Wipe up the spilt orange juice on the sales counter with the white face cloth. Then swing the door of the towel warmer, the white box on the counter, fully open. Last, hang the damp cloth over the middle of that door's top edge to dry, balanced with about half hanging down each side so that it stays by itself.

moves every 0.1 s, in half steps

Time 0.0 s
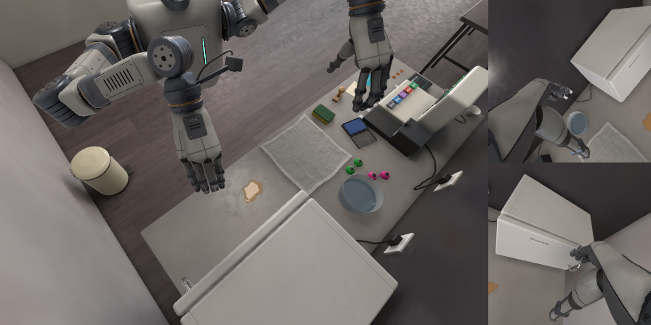C564 R484615308500600499537499407096t515488623i521606624m504606625r487607622l472604602e413597330 L558595346500600500463500593096t515512623i521394624m504394625r487393622l472396602e553569433

Lt500499500i500501500m500501500r500501500l500501500
L503512506t500489501i500512501m500512500r500512500l500509505
L507530513500498500500i500513501r500512500l500508504
L512554524500494500500t500485501i500513501m500512500r500512500e526538527
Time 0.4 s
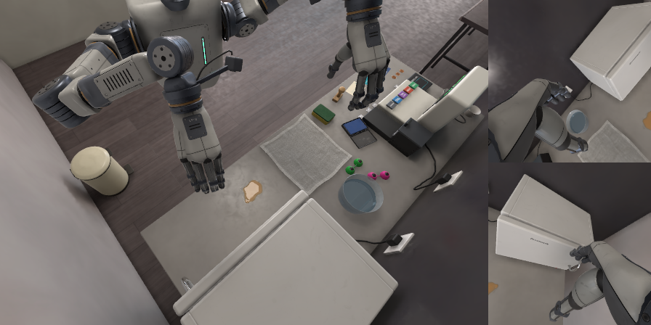C564 R484615308500600499537499407096t515488623i521606624m504606625r487607622l472604602e413597330 L559599348501600500462500592081t515502624i521407625m504405625r487404622l472404607e554571434

L519574534500492500500t500494500i500501500m500501500r500506500l501506502
L523588542500492500500t500486501i500506501m500504500r500507500l500505502
L522594543500492500500t500496500i500503500m500505500
L520598541500492500500m500505500r500504500
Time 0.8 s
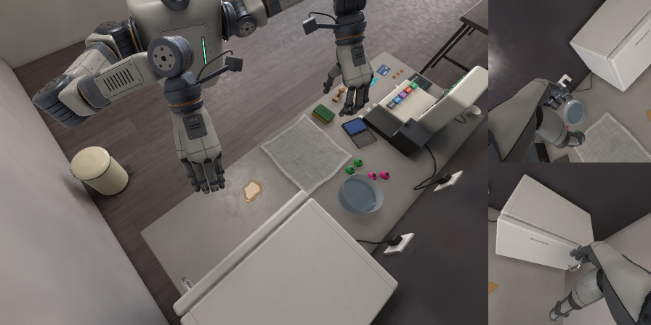C564 R484615308500600499537499407096t515488623i521606624m504606625r487607622l472604602e413597330 L564619357500600500456501590065t515491625i521412626m504410625r488412622l472411609e561585444

L520598539500492500500i500501499m500504500
L519602537500490500500t500490500i500503500m500503500
L516600534500490500500t501473496i500512499m500507499
L512602530500492500500t500502500i500501500m500501500e495638513
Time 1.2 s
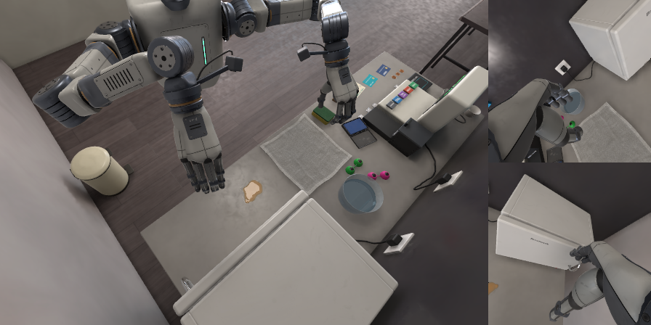C564 R484615308500600499537499407096t515488623i521606624m504606625r487607622l472604602e413597330 L568641365500600499450501587044t516476623i521420625m504416625r488413622l472411609e565611450

L509606527503492500500i500497500e481628515
L508606523503490500500e471604519
L501606516500492500500e467578523
L494606506500492500500
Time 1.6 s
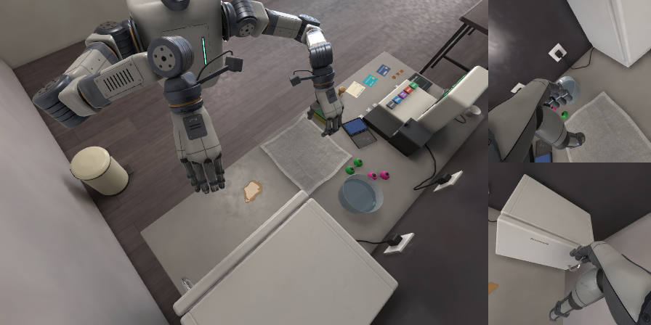C564 R484615308500600499537499407096t515488623i521606624m504606625r487607622l472604602e413597330 L568665369500600500445500583063t515492625i521414626m504414625r488413622l472411609e560635454

L487604495500490500500
L479604484500490500500
L472602477500490500500
L472598471499492499500
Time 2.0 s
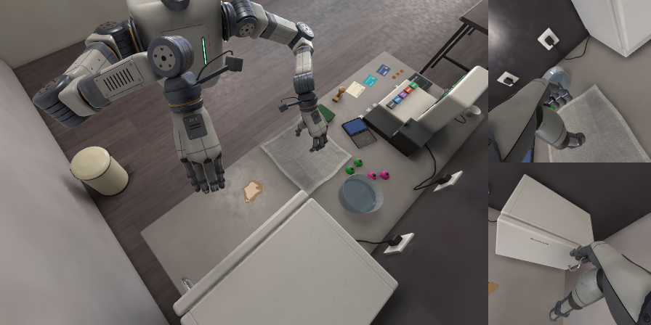C564 R484615308500600499537499407096t515488623i521606624m504606625r487607622l472604602e413597330 L563688365500600500439500579064t515492625i521414626m504414625r488413622l472411609e556643454

L472600471500492500500
L474600475500492500500
L479594481
L486588486
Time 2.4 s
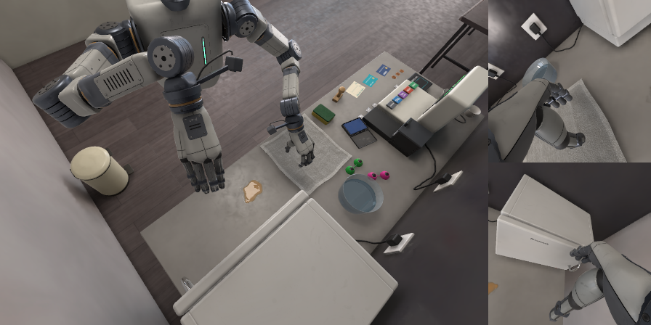C564 R484615308500600499537499407096t515488623i521606624m504606625r487607622l472604602e413597330 L558709360500600501436500577064t515492625i521414626m504414625r488413622l472411609e548657448

L490586490
L494574494
L499554499
L500532500499498501500
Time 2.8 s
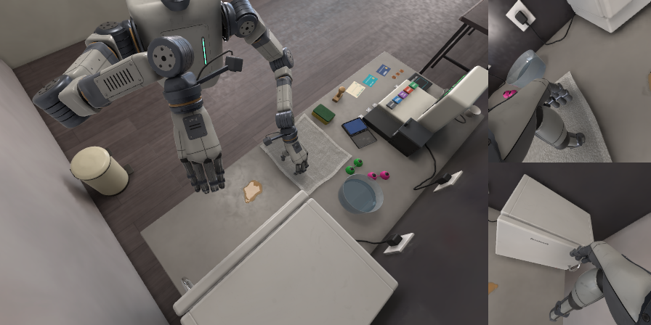C564 R484615308500600499537499407096t515488623i521606624m504606625r487607622l472604602e413597330 L557723359500600500436500577064t515492625i521414626m504414625r488413622l472411609e542664446

hold
hold
hold
L501500501
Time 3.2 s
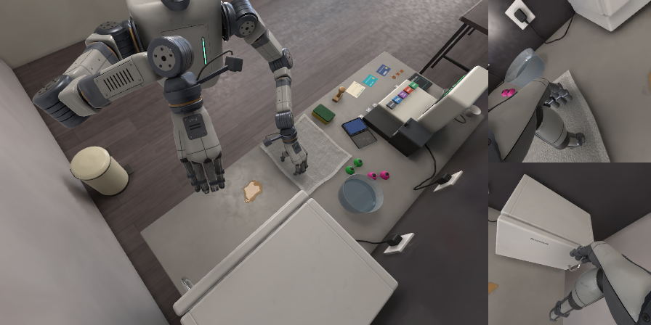C564 R484615308500600499537499407096t515488623i521606624m504606625r487607622l472604602e413597330 L557724359500600500435500576064t515492625i521414626m504414625r488413622l472411609e542664446

L500506500
L497516500
L497520500
L497516500
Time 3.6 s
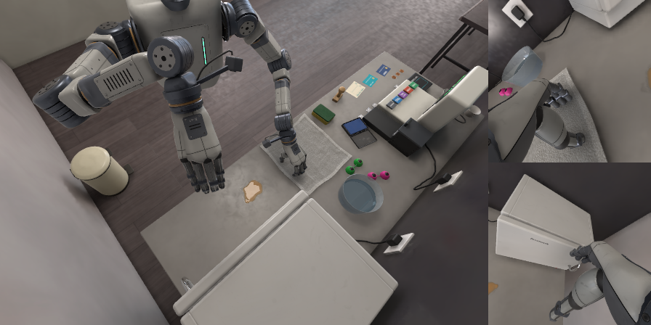C564 R484615308500600499537499407096t515488623i521606624m504606625r487607622l472604602e413597330 L556728359499600500435500576064t515492625i521414626m504414625r488413622l472411609e541665445

L500512500
L500510500
L500510500
L500510500
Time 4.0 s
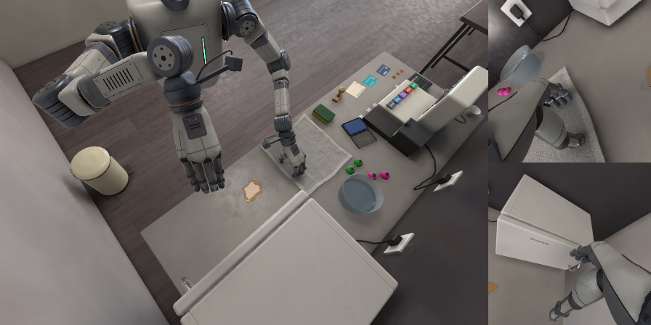C564 R484615308500600499537499407096t515488623i521606624m504606625r487607622l472604602e413597330 L556729359500600500436500576064t515493625i521414626m504414625r488413622l472411609e540666445

Lm500499500
hold
hold
Lt500495500i500504500m500504501r500505500l500504500
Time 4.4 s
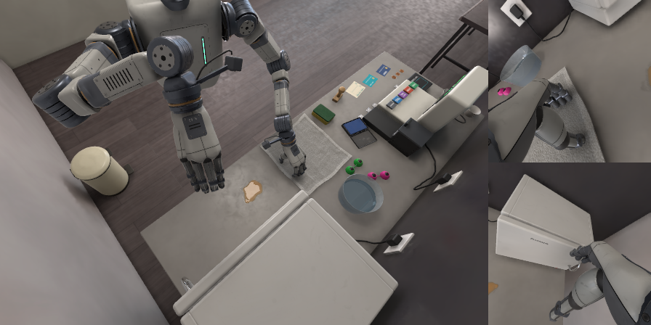C564 R484615308500600499537499407096t515488623i521606624m504606625r487607622l472604602e413597330 L556729359500600500435500576064t515494625i521415626m504415625r488413622l472411609e540666445

hold
Li500504500m500505500r500505500l500503500
Lt500495500i500505500m500505500r500505500l500504500
L498506504m500505500r500505500l500504500
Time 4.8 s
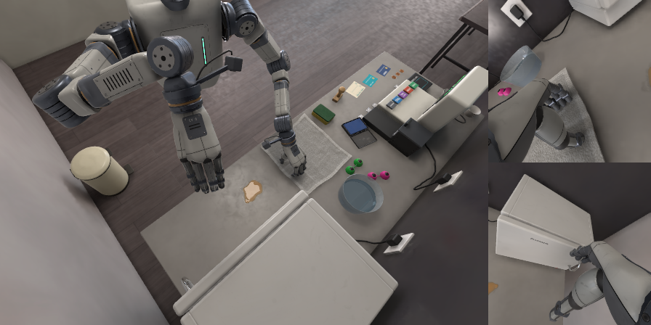C564 R484615308500600499537499407096t515488623i521606624m504606625r487607622l472604602e413597330 L556729359500600499436500576057t514491624i521419626m504419625r488420622l472417610e540666445

Li500505500m500505500r500505500l500504500
L500508503t500495500i500505500m500505500r500505500l500504500
Lt500495500i500505500m500505500r500505500l500504500
Li500506500m500505500r500505500l500504500
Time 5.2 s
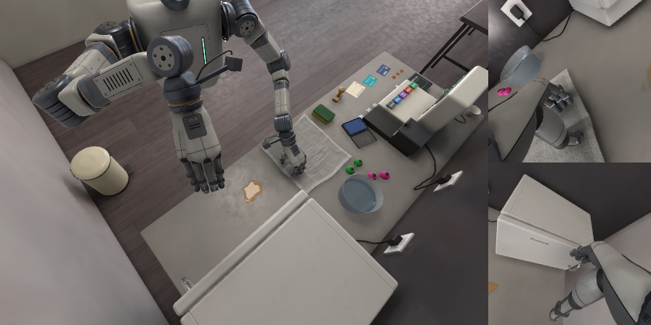C564 R484615308500600499537499407096t515488623i521606624m504606625r487607622l472604602e413597330 L557729359500600499436500576049t514488624i521424626m504424625r488426622l472422609e540666445

Lt501495500i500506500m500505500r500505500l500504500
Lt501495500i500506500m500505500r500505500l500504500
Lt501494500i500506500m500504500r500505500l500504500
Lt500494500i500506500m500504500r500505500l500504500
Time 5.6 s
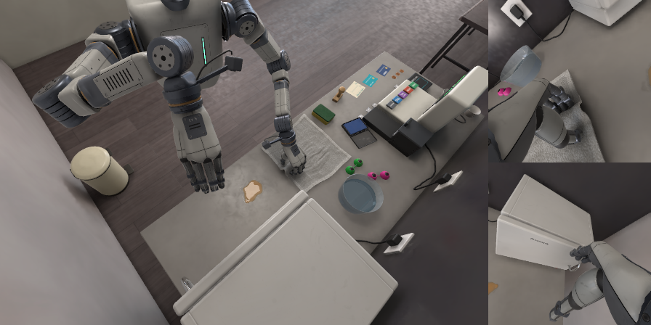C564 R484615308500600499537499407096t515488623i521606624m504606625r487607622l472604602e413597330 L557729359500600499436500576040t515485624i521431626m504430625r488433622l472427609e540666445

Lt500494500i500506500m500504501r500505500l500505500
Lt500494500i500507500m500504501r500505500l500505500
L497506503t500494500i500507499m500505500r500505500l500505500
Lt500493500i500507500m500506500r500505500l500506500
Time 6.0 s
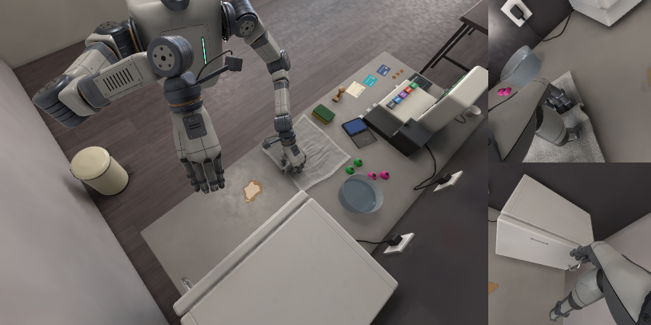C564 R484615308500600499537499407096t515488623i521606624m504606625r487607622l472604602e413597330 L556729359500600500436500576028t514480625i521438626m504435625r488439622l472433609e540666445

Lt501493500i500507500m500505500r500505500l500506500
L500508503t501493500i500506500m500505500r500505500l500506500
Lt501493500i500508499m500505500r500505500l500506500
Lt500493499i500507499m500505500r500505500l500506500
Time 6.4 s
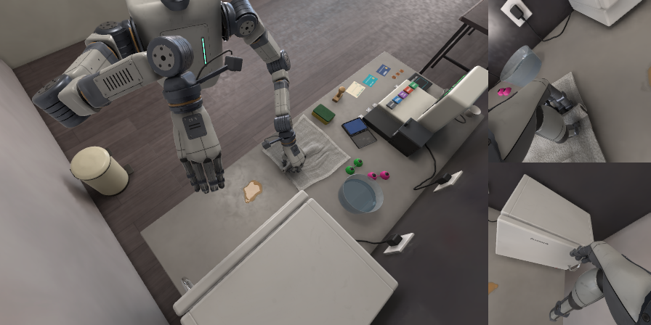C564 R484615308500600499537499407096t515488623i521606624m504606625r487607622l472604602e413597330 L556729359500600499436500576015t515474625i521445626m504442625r488445622l472441610e540666445

Lt500492499i500507499m500505500r500506500l501506500
Lt500492499i500506499m500505500r500506500l501506500
L499506501t500494500i500505499m500504500r500506500l500506500
Lt500494500m500504500l500506500
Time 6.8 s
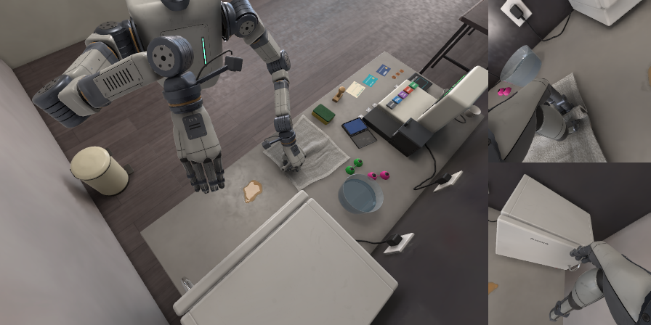C564 R484615308500600499537499407096t515488623i521606624m504606625r487607622l472604602e413597330 L556729359500600500435500576005t515469625i521450626m504447625r487451622l472447610e540666445

Lt500499500m500504500
L500508503m500505500
Lt501496499i500502499m500503500
Lt502477493i499510496m500503498
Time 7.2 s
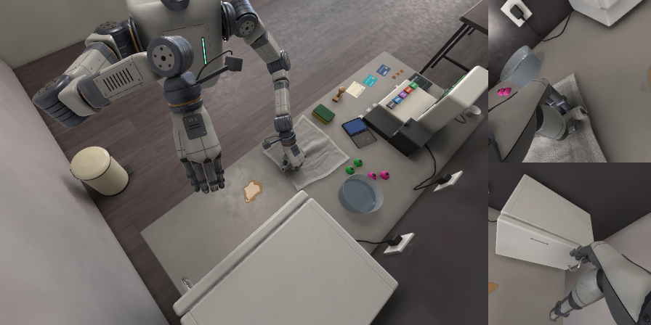C564 R484615308500600499537499407096t515488623i521606624m504606625r487607622l472604602e413597330 L557729359500600499436500576003t515469625i521451625m504451626r488453622l472451610e540666445

Lt505461483i498519491m501507495
Lt507453474i497525487m501510493
Li497526486m501511493
Lt507455474i497526486
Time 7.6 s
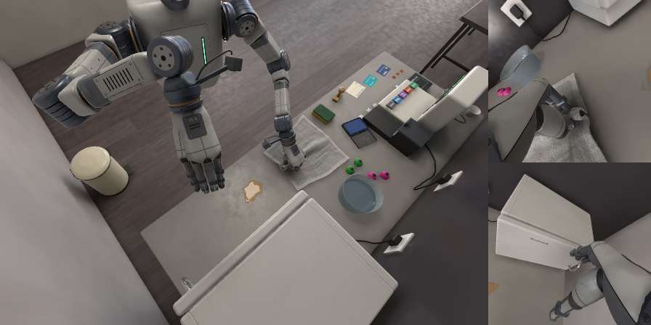C564 R484615308500600499537499407096t515488623i521606624m504606625r487607622l472604602e413597330 L556729359500600500436500576000t514465624i521450625m503451624r488453622l472451610e540666445

hold
Lt507455474i497527485
Li496527485m503511495
hold
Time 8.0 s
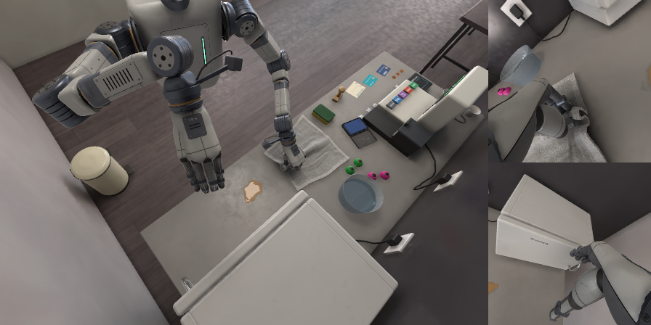C564 R484615308500600499537499407096t515488623i521606624m504606625r487607622l472604602e413597330 L557729359500600500436500576000t515463624i522450626m503451624r488453622l472451610e540666445

hold
Lm501512494
Lm501512493
L496508498
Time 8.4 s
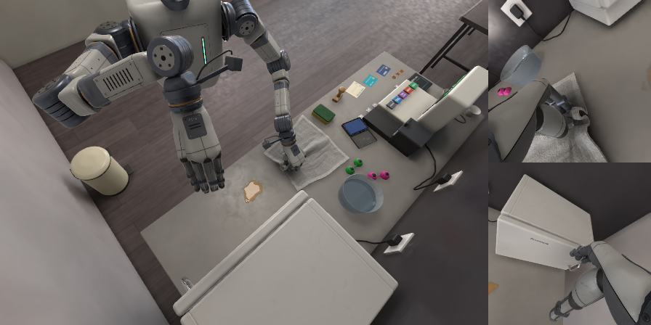C564 R484615308500600499537499407096t515488623i521606624m504606625r487607622l472604602e413597330 L557729359500600500436500576000t515464624i522450626m504451625r488453622l472451610e540666445

L485506490500502500500
L472506477
L457506464501506501500
L446506452501508501500
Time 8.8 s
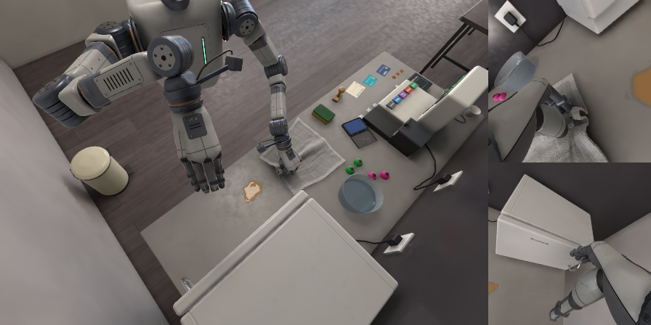C564 R484615308500600499537499407096t515488623i521606624m504606625r487607622l472604602e413597330 L550729353500600500438500578000t515463624i522450626m503452625r488453622l472451610e537668441

L440506446500508500500
L436504445500508500500
L436506445501508501500
L435506446501508501500
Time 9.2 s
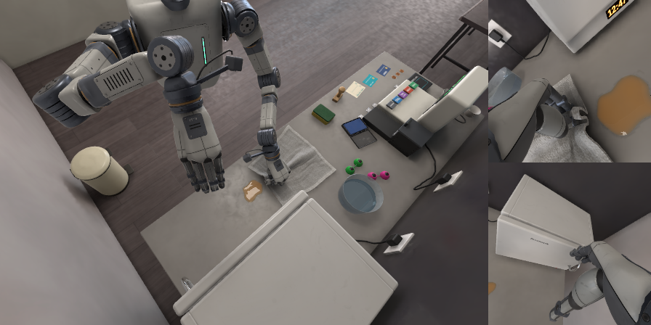C564 R484615308500600499537499407096t515488623i521606624m504606625r487607622l472604602e413597330 L537729341500600500443500582000t515463624i522449626m503452625r488453622l472451610e531673430

L436504459501506499500
L433506470500506500500
L434506489501508501500
L435504504501508501500
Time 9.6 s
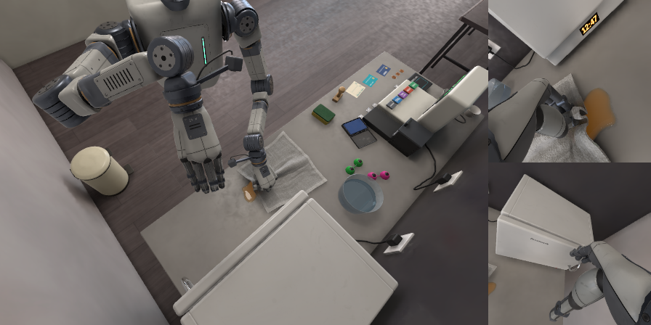C564 R484615308500600499537499407096t515488623i521606624m504606625r487607622l472604602e413597330 L523729336500600500447500585000t515463624i522449626m503451625r488453622l472451610e524676424

L439506511500506500500
L439506509500506500500
L449506490501506501500
L462506469501506501500
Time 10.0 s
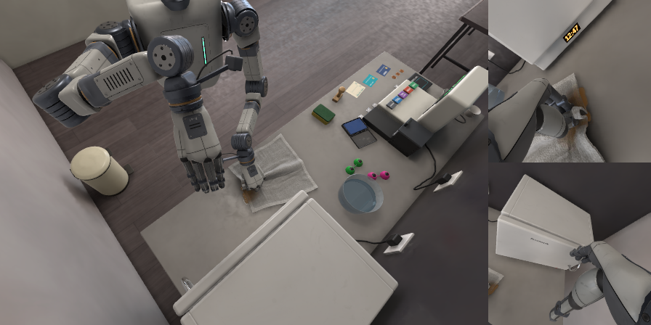C564 R484615308500600499537499407096t515488623i521606624m504606625r487607622l472604602e413597330 L513729336501600500450501587000t515463624i522449626m503452625r488453622l472451610e518678424

L481506452501506501500
L496506443501506501500
L504504441500506500500
L503504442500504500500
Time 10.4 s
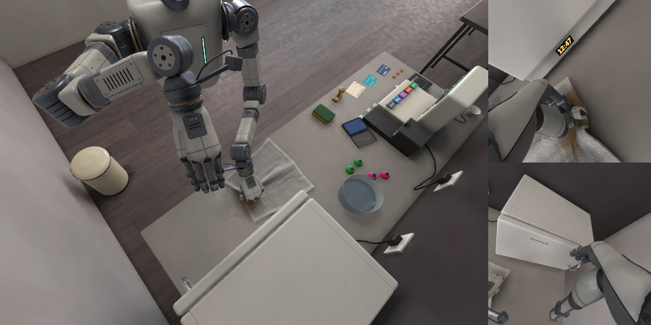C564 R484615308500600499537499407096t515488623i521606624m504606625r487607622l472604602e413597330 L512729323501600500454500589000t515463624i522449626m503452624r488453622l472451610e516676413

L488504456500504500500
L468504475
L452504499
L443504516
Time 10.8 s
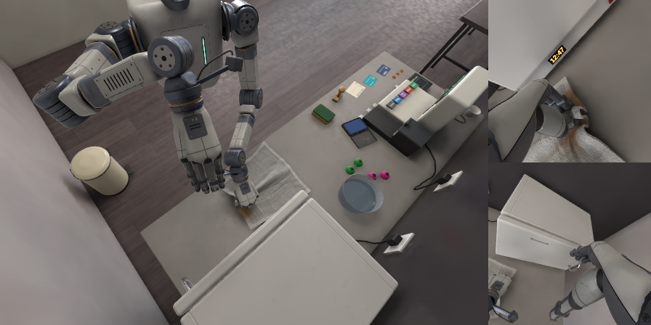C564 R484615308500600499537499407096t515488623i521606624m504606625r487607622l472604602e413597330 L505729319501600500455500590000t515463624i522449626m503452625r488453622l472451610e512675407

L440504524
L446506527
L456506523
L469506516
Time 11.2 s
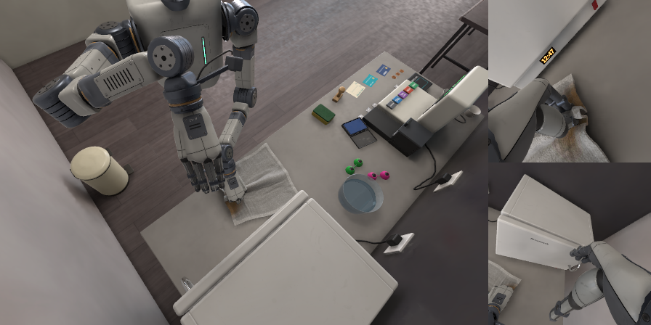C564 R484615308500600499537499407096t515488623i521606624m504606625r487607622l472604602e413597330 L495729323501600500456501590000t515463624i522449626m503452625r488453622l472451610e507677410

L481506510
hold
hold
R499502499t500501500i500499500m500499500r500499500l500499500 L498504504
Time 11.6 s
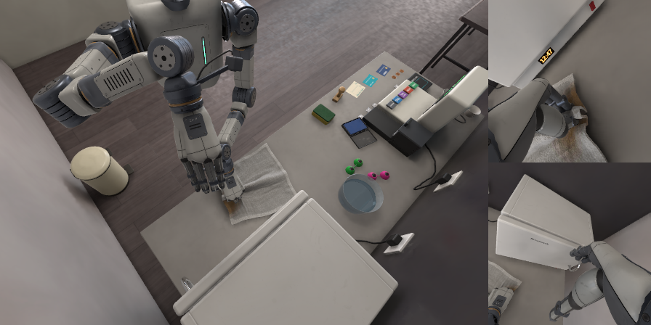C564 R484615308500600499537499407096t515488623i521606624m504606625r487607622l472604602e413597330 L493729324501600500456501590000t515463624i522449626m503451625r488453622l472451610e506677411

R492508491500506497500t500512501i500488501m500488500r500488500l500491505 L501490507e517498500
R485518481499514493500t500511501i500487501l500492504 L507472510501502501500e533496499
R478528471499522487500t500514501i500487501m500488500r500489500 L517450512e541494502
R470536463498528483500t500513500i500488500m500488500r500488500l501489503 L522430515e550492500
